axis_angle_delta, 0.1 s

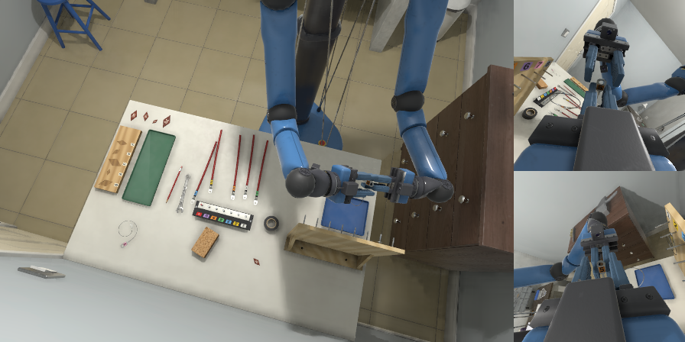R 602 -9 1266, 2 93 -37, 82 -22 -52, 36. L 586 -1 1235, -18 -97 13, -82 22 53, 14. Base. Camera 787 -345 2101, -29 3 -96, 10 99 0

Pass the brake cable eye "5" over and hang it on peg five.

right position: 0.3 -1.0 0.8; rotation: 0.81 0.23 0.54 0.1
left position: 0.0 0.1 -0.1; rotation: 0.71 -0.08 0.70 0.3; gripper: 0.8
base: 0.0 0.0 0.0
